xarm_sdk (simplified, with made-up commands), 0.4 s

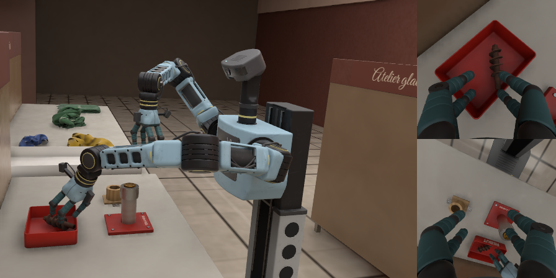R 368 -112 231, 0 0 -100, -38 93 0, 70, tips 18 -44 131, 19 43 131, -19 43 131, -19 -43 131. L 633 48 76, 36 -38 -85, -72 -69 0, 40, tips 18 28 131, 19 -28 131, -19 -27 131, -19 27 131. Base. Camera 653 1243 580, -34 -91 -22, -94 33 8
right.set_servo_cartesian([368.4, -111.8, 231.1, 180.0, 0.3, -157.7])
right.set_gripper_position(534)
right.move_thumb(18.2, -43.5, 131.1)
right.move_index(18.6, 42.9, 131.2)
right.move_middle(-18.6, 42.8, 131.0)
right.move_ring(-18.6, -42.9, 130.9)
left.set_servo_cartesian([633.4, 47.6, 76.4, 179.9, -31.8, -46.1])
left.set_gripper_position(302)
left.move_thumb(18.2, 27.9, 131.5)
left.move_index(18.6, -28.0, 131.3)
left.move_middle(-18.6, -27.3, 131.2)
left.move_ring(-18.6, 27.2, 130.9)
base.move(0.0, 0.0, 0.0)

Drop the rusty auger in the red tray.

right.set_servo_cartesian([368.2, -111.6, 231.2, 180.1, 0.2, -157.7])
right.set_gripper_position(536)
right.move_thumb(18.2, -43.7, 131.2)
right.move_index(18.6, 43.5, 131.1)
right.move_middle(-18.6, 42.7, 131.1)
right.move_ring(-18.6, -44.1, 130.9)
left.set_servo_cartesian([623.6, 57.8, 128.6, 179.9, -31.7, -46.1])
left.set_gripper_position(309)
left.move_thumb(18.1, 28.0, 131.5)
left.move_index(18.6, -28.5, 131.4)
left.move_middle(-18.6, -27.4, 130.9)
left.move_ring(-18.6, 27.4, 130.8)
